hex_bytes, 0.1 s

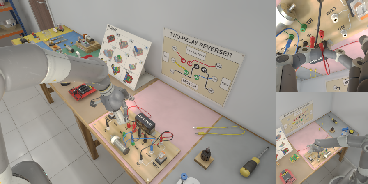R -74 611 536, 35 94 6, -5 -5 100, 2, tips 0 -12 158, 30 95 176, 0 13 161, -30 103 173. Base. Camera 1553, -2 66 75, 100 3 0

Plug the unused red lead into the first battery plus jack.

8097F581D7AE7FA821FFF800800800800800800800800800800800800800800800
